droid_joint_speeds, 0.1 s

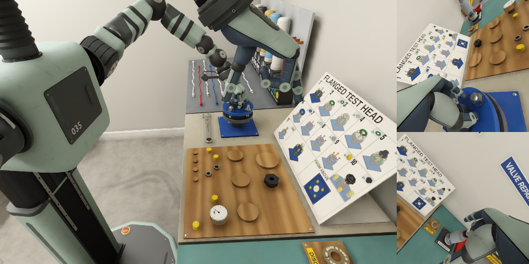R joints 149 21 64 95 71 -20 -18, 509 -103 426, -1 0 -100, 100 1 -1, 61, tips 13 -11 103, 13 89 104, 5 37 62, -9 34 56. L joints 142 59 -2 95 4 -24 -88, 484 411 117, 0 -1 -100, -80 60 0, 19, tips 12 -18 104, 13 -61 105, 5 -37 62, -8 -34 55. Torso joints 739. Base. Camera 464 -390 573, -14 79 -59, 99 13 -6

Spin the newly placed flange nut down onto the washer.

[0.00, 0.00, 0.00, 0.00, 0.00, 0.00, 0.00, 0.25, 0.000, 0.000, 0.000, 0.000, 0.000, 0.000, 0.000, 0.000, 0.000, 0.000, 0.000, 0.000, 0.00, 0.00, 0.00, 0.00, 0.00, 0.00, 0.00, 0.79, 0.018, 0.010, 0.005, 0.000, 0.000, 0.000, 0.000, 0.000, 0.000, 0.000, 0.000, 0.000, 0.000, 0.000, 0.000, 0.00]
